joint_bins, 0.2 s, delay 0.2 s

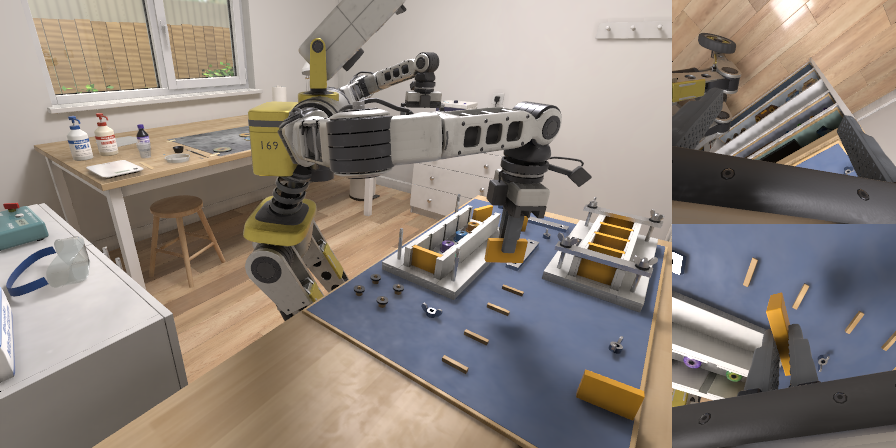R joints 115 66 -111 99 -80 91 27, 436 -354 138, 0 0 -100, 8 -100 0, 11. L joints 113 81 -89 119 105 -109 -44, 330 350 200, 0 0 -100, 100 9 0, 110. Torso joints 371. Base. Camera 207 -981 452, -11 90 -42, 99 13 1

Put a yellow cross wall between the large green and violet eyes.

127 123 130 159 130 120 205 0 128 128 128 128 128 128 128 255 128 128 128 128
